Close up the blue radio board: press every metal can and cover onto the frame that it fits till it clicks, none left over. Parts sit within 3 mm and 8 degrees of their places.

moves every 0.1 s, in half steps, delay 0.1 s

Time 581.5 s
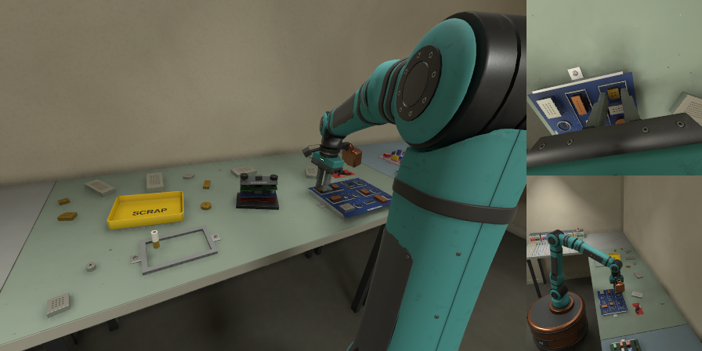C526 R563599441500600500453500588024

R506468575500504500500
R510482618500506500500
R514494652500506500500
R516498671502506500500
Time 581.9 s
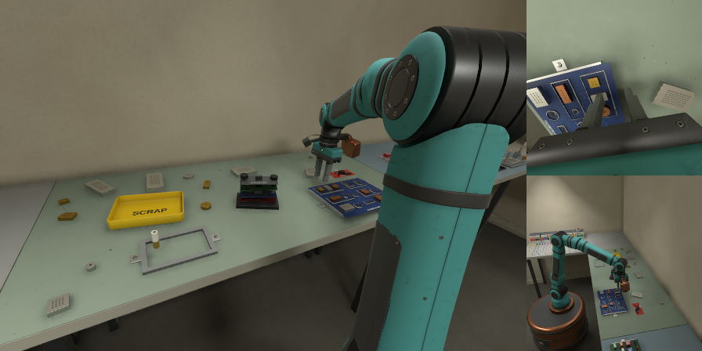C526 R564596454500600499455501589037

R518498677502506500500
R517498681502508500500
R517498681502508500500
R517498683502508500500
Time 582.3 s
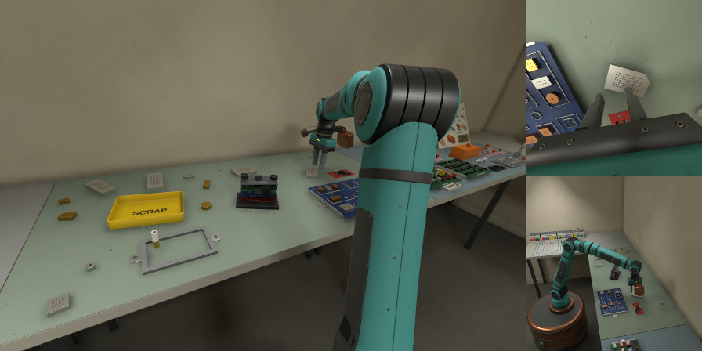C526 R567596486500600499459501591037

R517498683502508500500
R518498679500508500500
R516500673500508500500
R516502658502506500500
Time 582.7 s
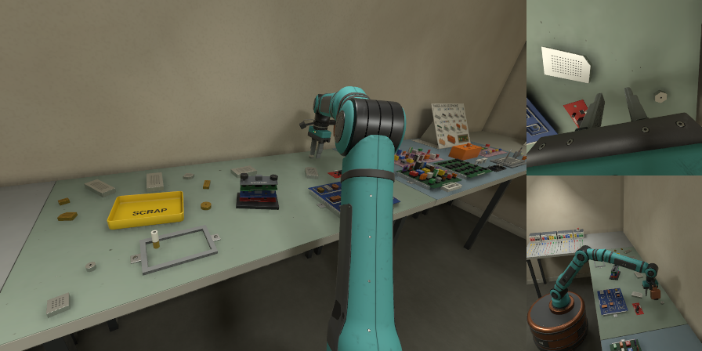C526 R570596512500600499463501593037

R512514632502506500500
R510524600
R504532559
R501530528
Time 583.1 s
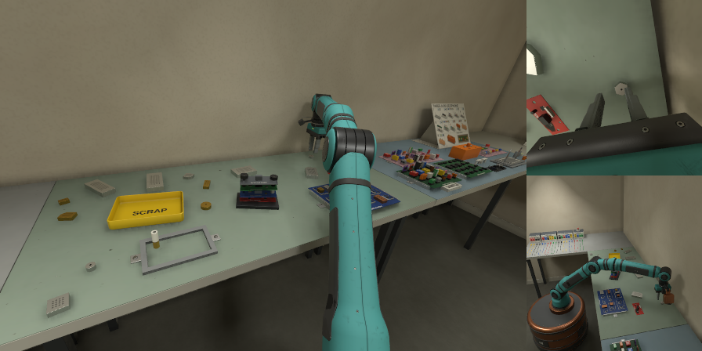C526 R572599534500600499466501594037

R501518508
hold
hold
hold
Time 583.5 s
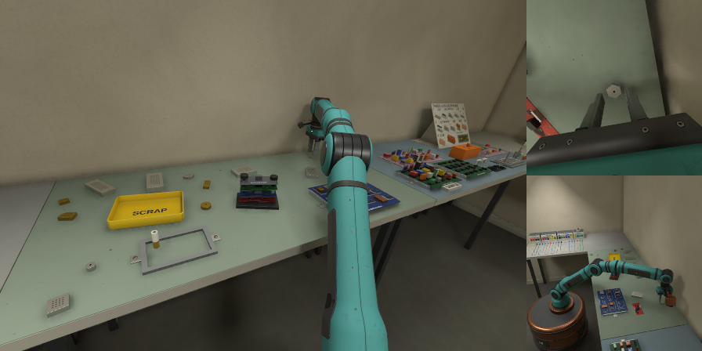C526 R572602536500600500466500594037

hold
R498500496
R498508496
R498518496
R498522496
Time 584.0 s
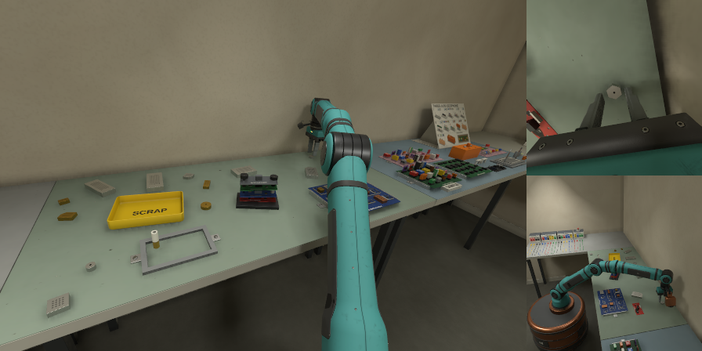C526 R572603536500600500466500594037

R500518498
R500510498
hold
hold
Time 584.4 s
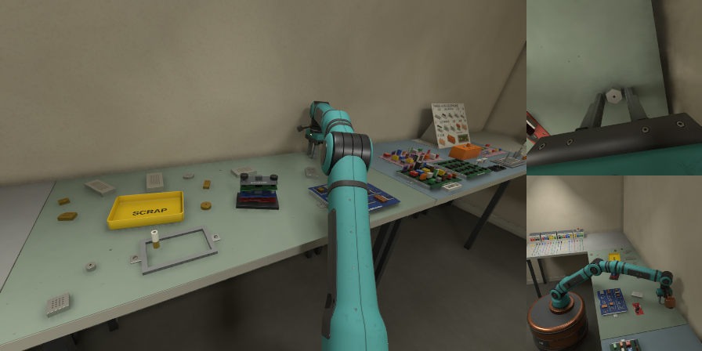C526 R572607536500600500466500594037

R498496496500502500463
hold
hold
R500496498
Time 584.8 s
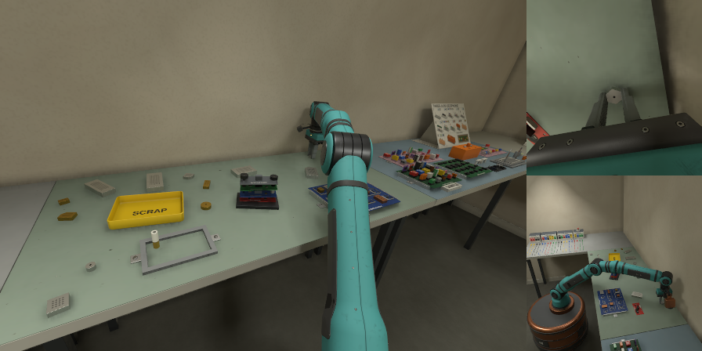C526 R572607536500600500466500594025

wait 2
R500486498
R500472496
R501448488
R505432472500498500500
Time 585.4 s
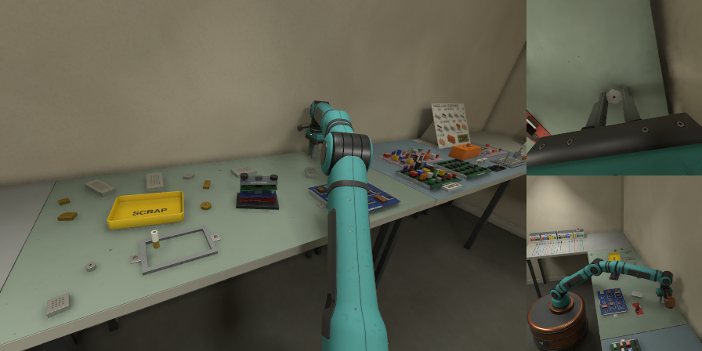C526 R572605536500600500466500594025

R513434437
R523452400500496500500
R530472364500494500500
R534486343500494500500
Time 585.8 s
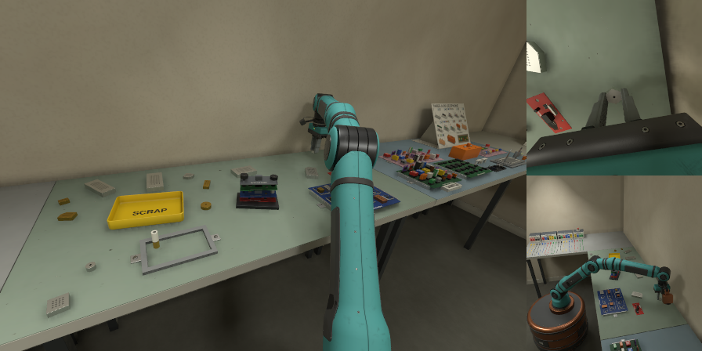C526 R574596526500600500465500594025

R536492333500494498500
R538496329500494498500
R538496329500492500500
R538496329500492500500
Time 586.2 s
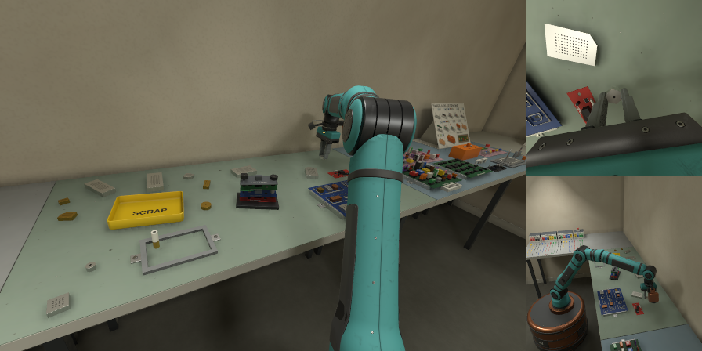C526 R579595503500600500462500593025

R538496327
R538496327500494500500
R538496329500494500500
R538496329498492500500
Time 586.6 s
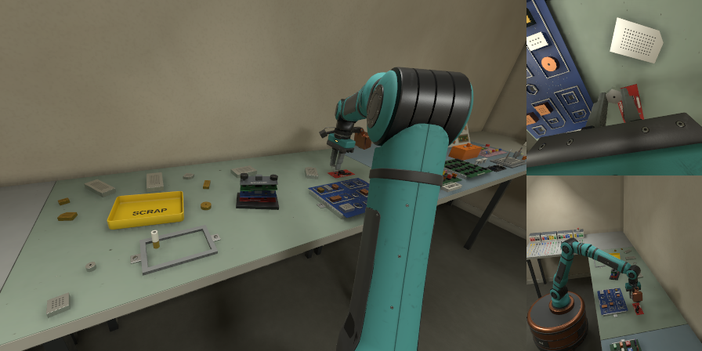C526 R585595475500600500459499591025

R536498333
R534498343498494498500
R527502372
R522508408500496500500
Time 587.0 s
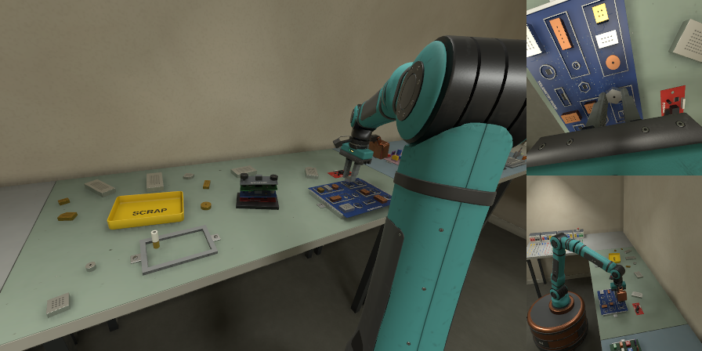C526 R591595449500600500455500590025

R512514447
R507516473
R501510488
hold
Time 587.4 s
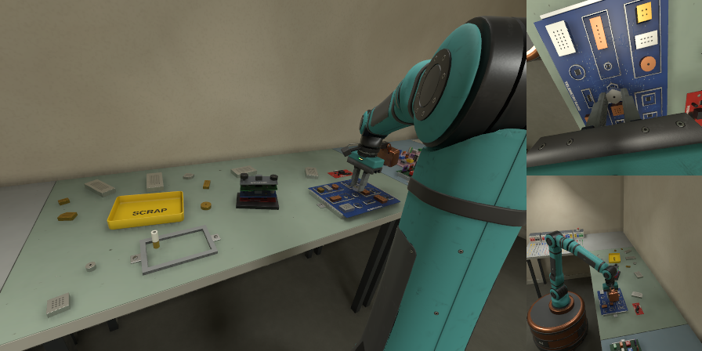C526 R594598437499600500454500589025

hold
hold
R500504498
R500510498
R500516498
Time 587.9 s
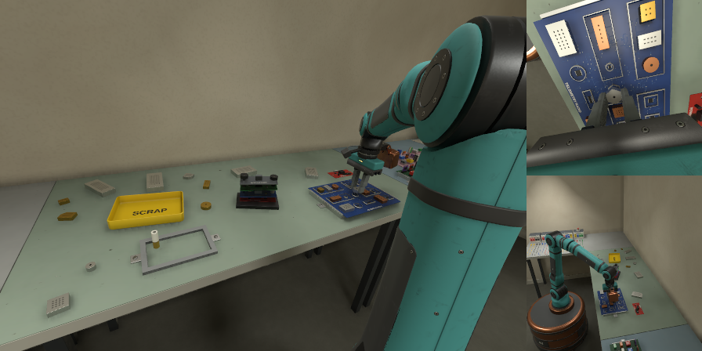C526 R594598437500600500454500589025

R500516500
R500516498
R500518498
R498522498
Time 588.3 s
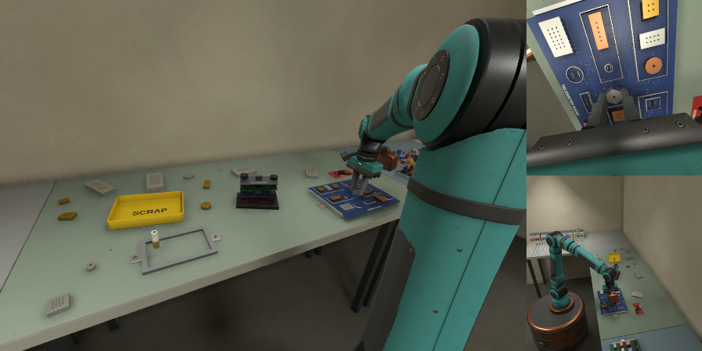C526 R594601437500600500454500589025

R498526498
R500522498
R500520498
R500510498
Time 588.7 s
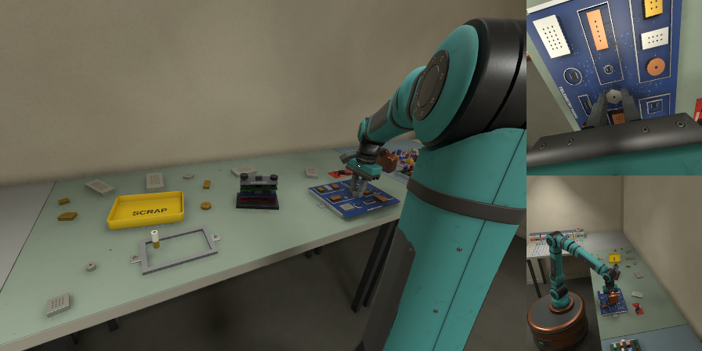C526 R594603437500600500454500589025

R500500498
R500498498
hold
hold
hold
R500496498
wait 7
R500496498500500500510
R500496498500500500506
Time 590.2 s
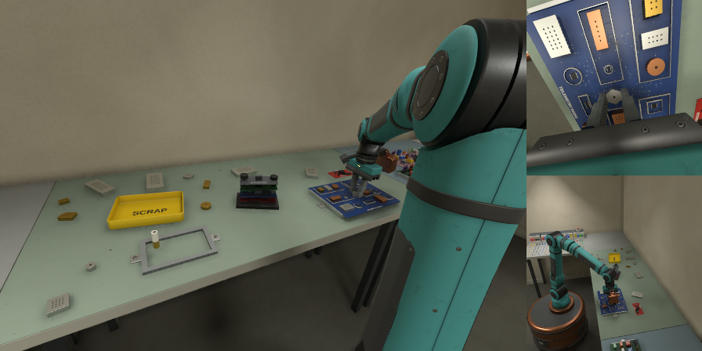C526 R594603437500600500454500589026

hold
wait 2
R498490498
R496478498
R488452495500498500500
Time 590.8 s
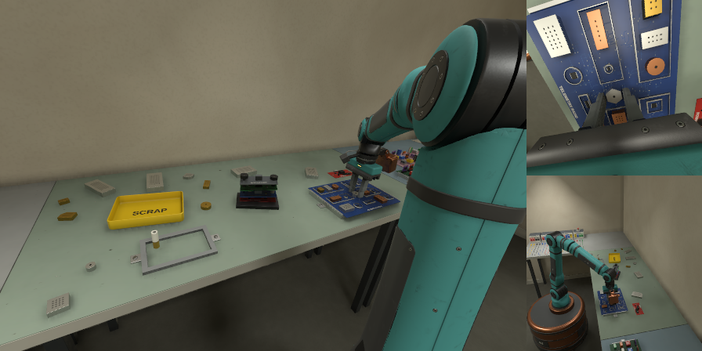C526 R594603437500600500454500589031

R471424491500494500514
R432398481500484500500
R392386473500476500500
R355392465500468500500
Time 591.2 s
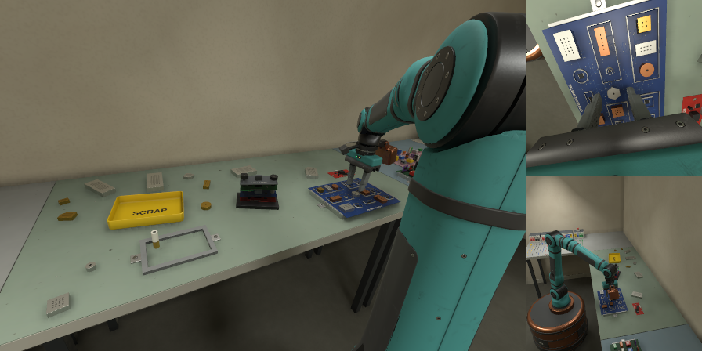C526 R587591436500600500450500586045

R335408461500464500500
R325436458500462500500
R319462457500460502500
R320482455500460502500
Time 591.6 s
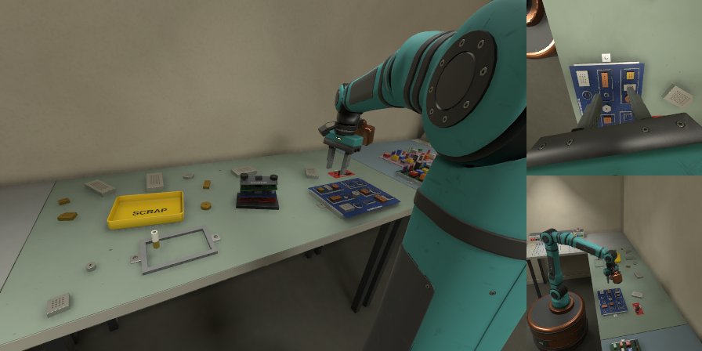C526 R565578431501600500436500577045

R317492457500460502500
R318496455500460502500
R317500457500460502500
R318500455500460502500
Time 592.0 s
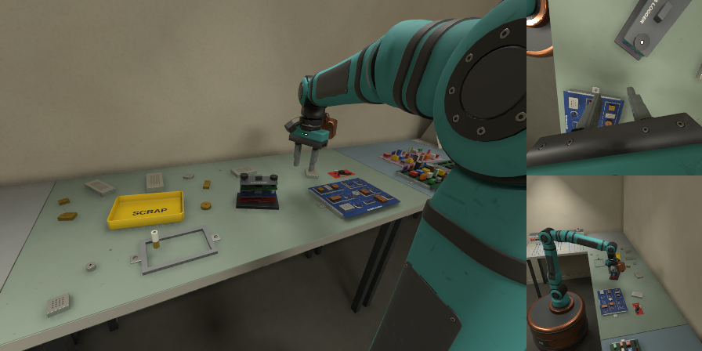C526 R536575424501600500420501560045

R317500457500460502500
R318498455500460502500
R317498457500460502500
R317500457500460502500
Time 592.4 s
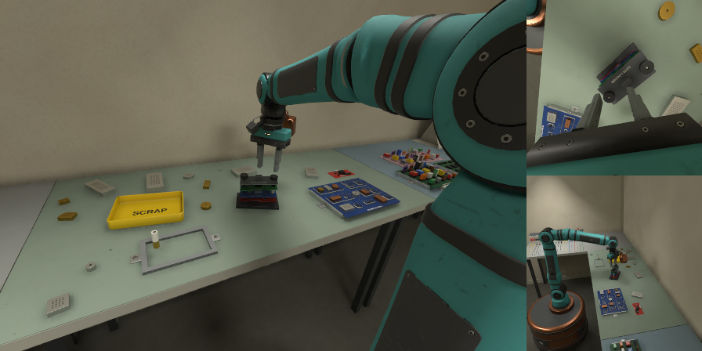C526 R503575417501600500408501539045

R319510457500462502500
R331530460500464502500
R353552465500468502500
R394582473500476502500
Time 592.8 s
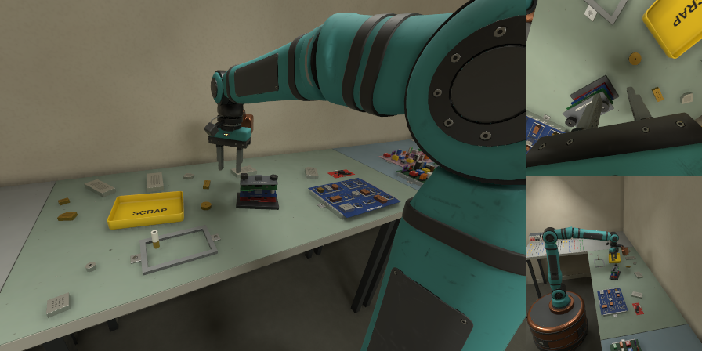C526 R478577411501600500402501521045

R433602483
R467608491
R486602495500498502500
R496576498
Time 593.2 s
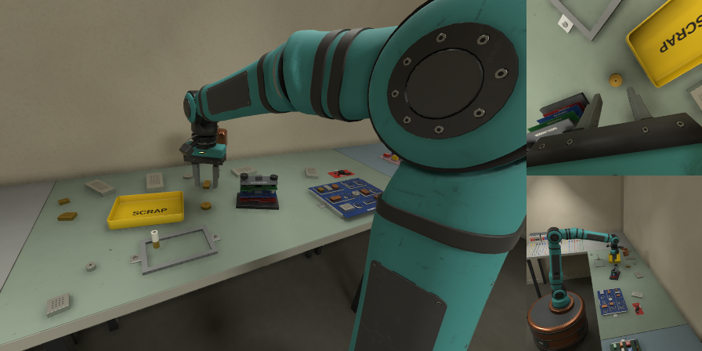C526 R464591408501600500401501510045

R500548498
hold
R502508498
hold
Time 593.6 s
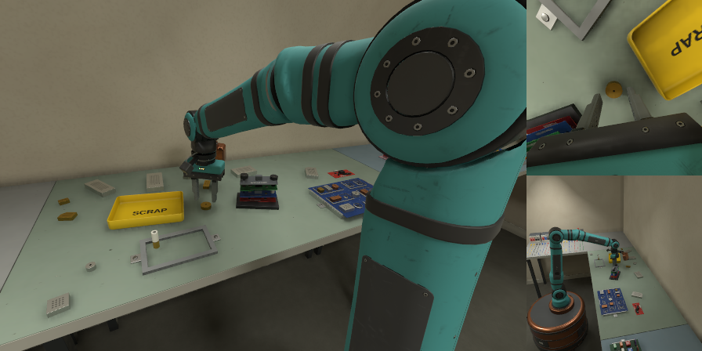C526 R464602408500600500400500510045

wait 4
R500498500
hold
R502498500
hold
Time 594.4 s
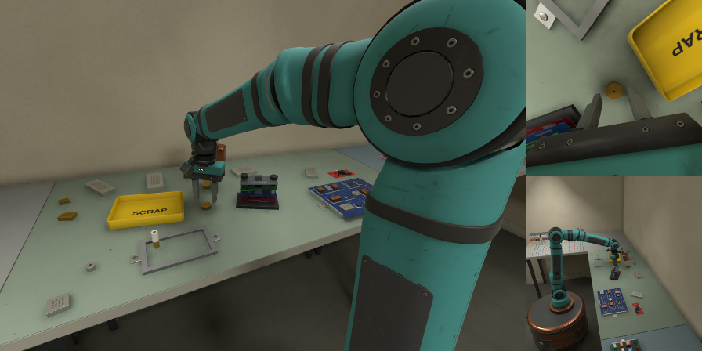C526 R464602408500600500400500510045

hold
hold
R500510498
R500522498
R500528498
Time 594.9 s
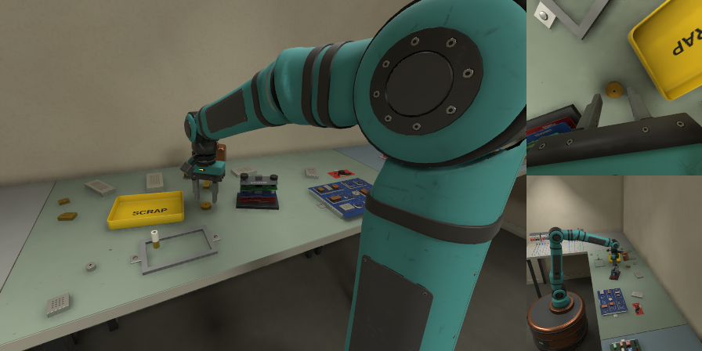C526 R464603408500600500400500510045

R500524498
hold
hold
hold
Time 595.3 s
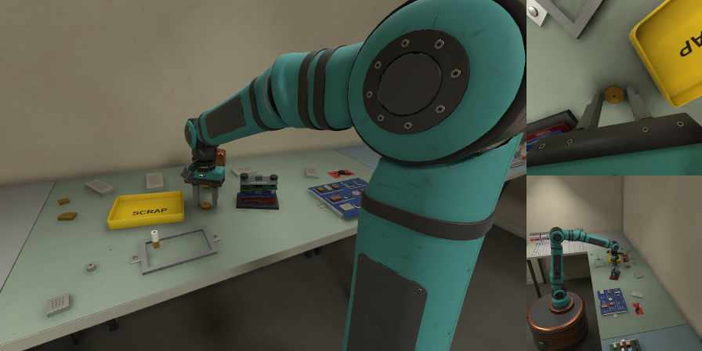C526 R464607408500600500400500510045

R502498498500498500460
R502498498500498500460
R500498498500500500466
R500498498
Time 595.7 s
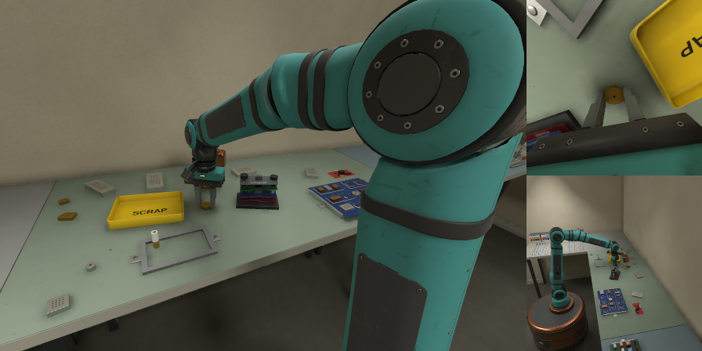C526 R464607408500600500400500509032

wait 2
R500490498
R500480498
R500452498
R502426498
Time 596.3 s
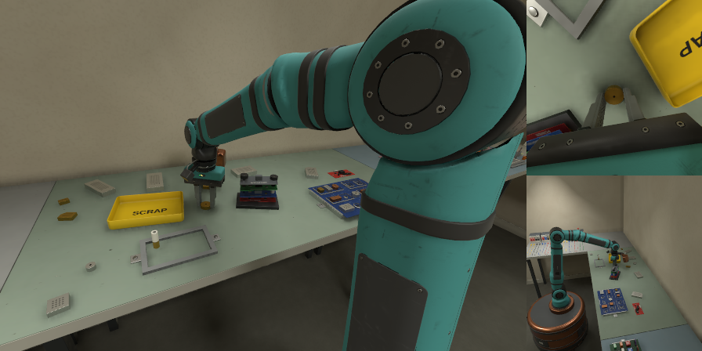C526 R464606408500600500400500510032

R504400498
R508386501
R530380503
R562382504500502500500
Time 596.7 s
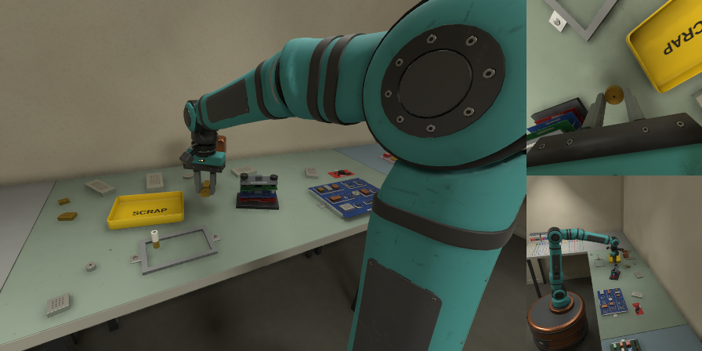C526 R464592408500600500400500510032

R606398507500504500500
R640422511500506500500
R664450513500508500500
R673474514500510500500
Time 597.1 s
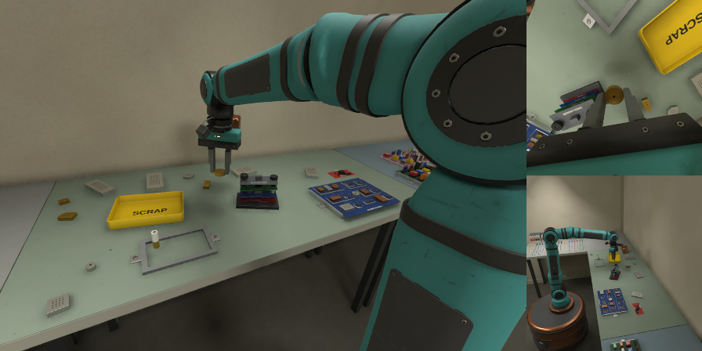C526 R478575409500600500401500511032

R677490514500510498500
R679498515500508498500
R681500515500508498500
R682500513500508498500
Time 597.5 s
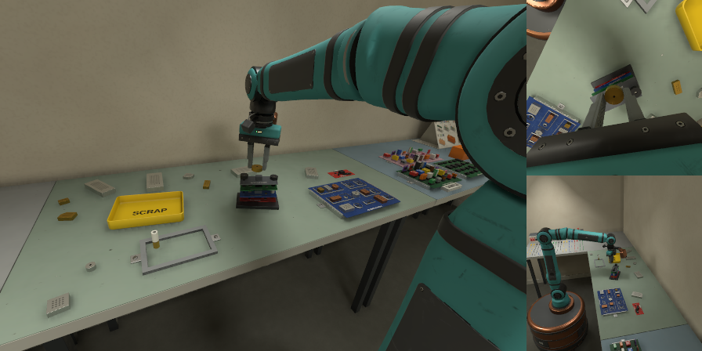C526 R506572412499600500401499517032

R682500513500508498500
R680500513500508496500
R679500515500508496500
R681504515500508498500
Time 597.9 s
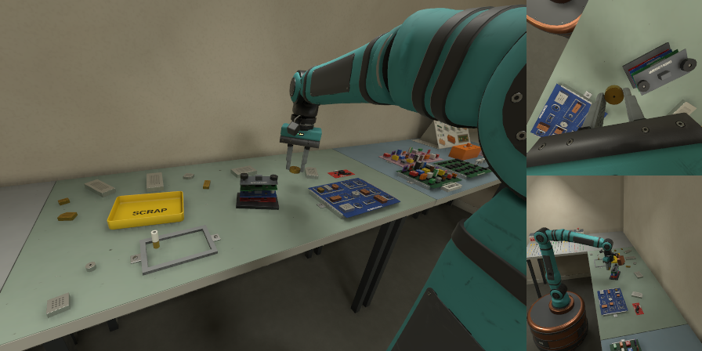C526 R534572414499600500402499521032

R681522515500508498500
R681546515500508498500
R675576514500508498500
R668598511500508498500
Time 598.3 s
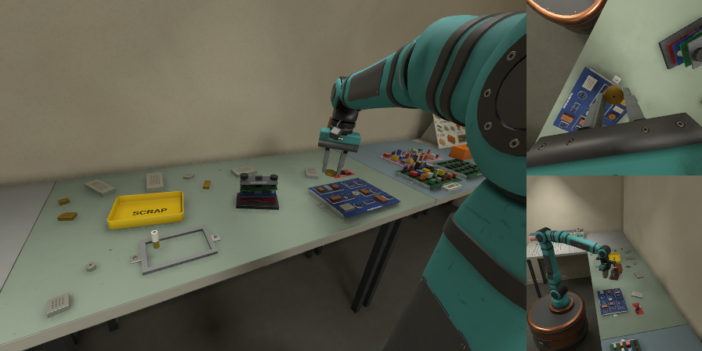C526 R567576417499600500403499526032

R636608508
R600604504500506496500
R558580502
R528552501
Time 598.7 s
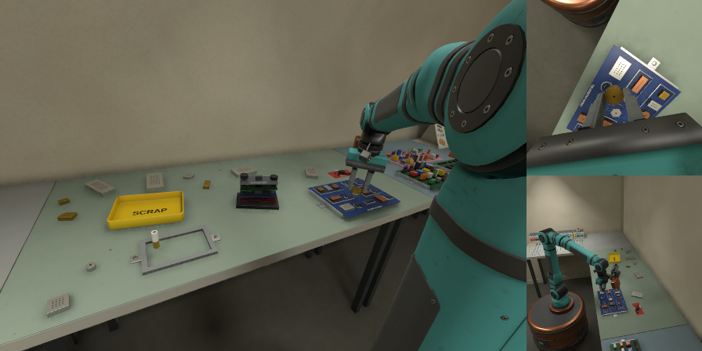C526 R588593419499600500405499530032

R510526499
hold
R500502498
hold
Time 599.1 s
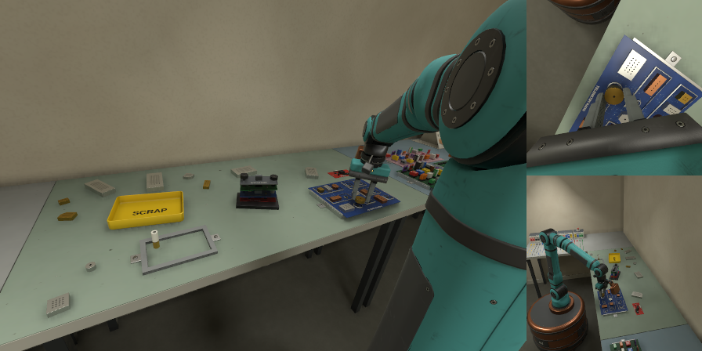C526 R590598419500600500405500530032

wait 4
R498498496
hold
hold
hold
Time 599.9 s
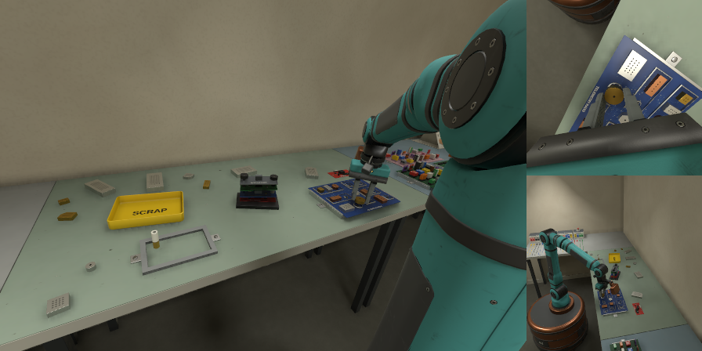C526 R590598419500600500405500530032

R498504498
R498510500
R498516500
R500518500
R500516498
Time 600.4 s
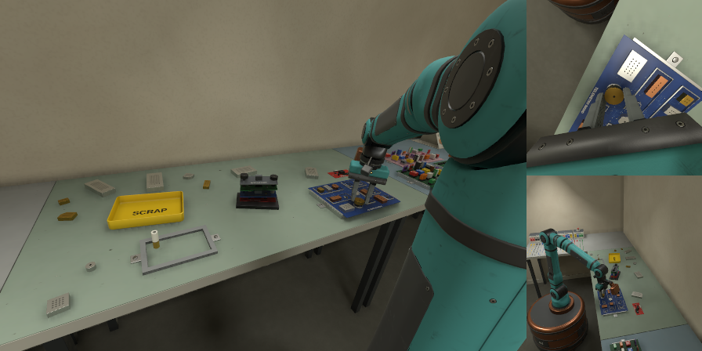C526 R590600419500600500405500530032

R500514498
hold
R500504498
hold
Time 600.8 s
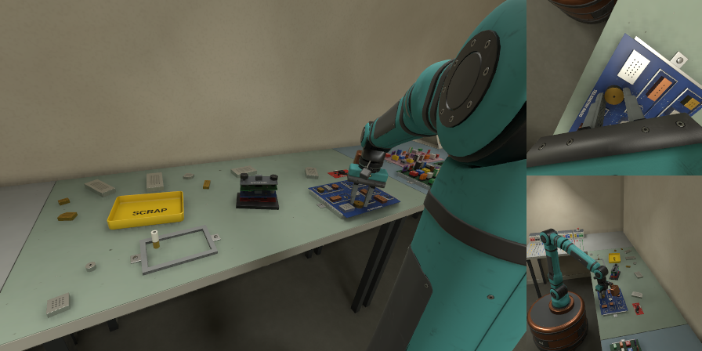C526 R590602419500600500405500530032

hold
R500498498500500500510
R500494498500500500506
R498484498
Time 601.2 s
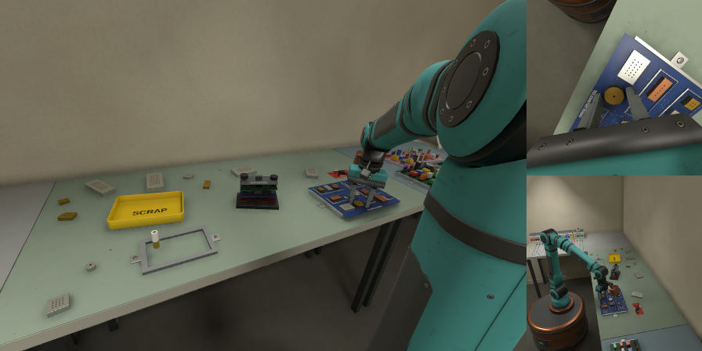C526 R590603419500600500405500530041

R498474498
R498476498
R500484498500500500477
R500494496
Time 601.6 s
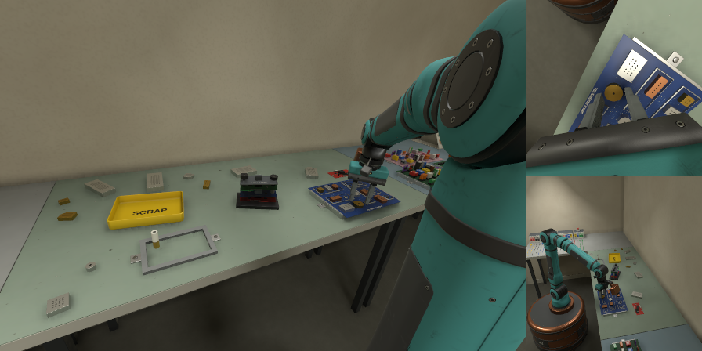C526 R590600419500600500405500530028

R500500496
R500508496
R500514498
R500522498
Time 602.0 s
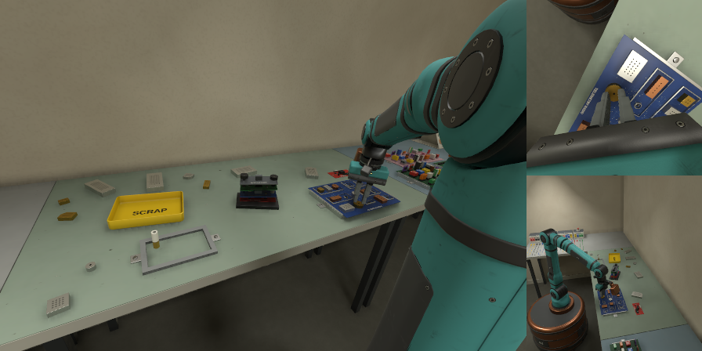C526 R590600419500600499405500530015

R500526498
hold
R500522498
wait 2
R500514498
R498504498
R490476499500498500500
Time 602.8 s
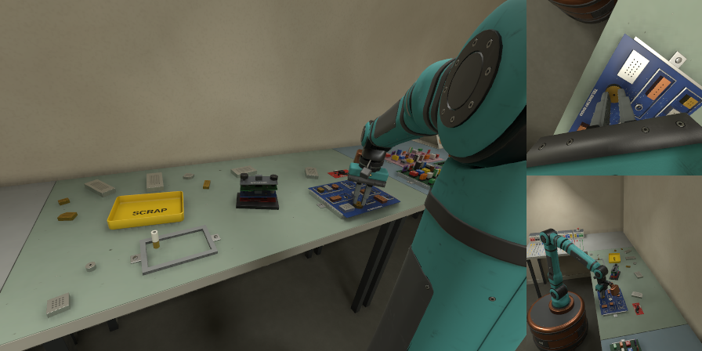C526 R590601419500600500405500530015

R474442503500498500518
R437406509502494500500
R398386514502492500500
R363386520502488500500
